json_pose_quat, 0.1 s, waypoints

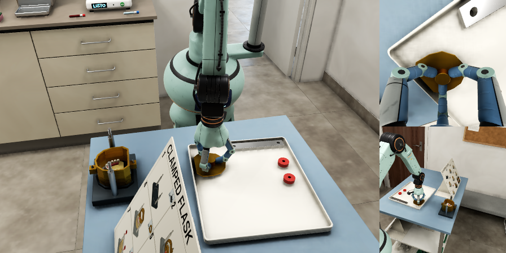R 443 -114 16, -1 0 -100, 91 42 0, 25, tips 0 -20 133, 18 10 133, -17 10 133. Base. Camera 1155 -324 693, -79 17 -59, 21 98 -1
{"arm": {"position": [0.443, -0.114, 0.016], "rotation": [0.003, -0.540, -0.842, 0.000], "gripper": 0.025, "thumb": [0.000, -0.020, 0.133], "index": [0.018, 0.010, 0.133], "middle": [-0.017, 0.010, 0.133]}, "base": [0.000, 0.000, 0.000]}

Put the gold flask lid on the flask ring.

{"arm": {"gripper": 0.007, "thumb": [0.000, -0.008, 0.124], "index": [-0.001, 0.000, 0.118], "middle": [0.001, 0.000, 0.118]}}
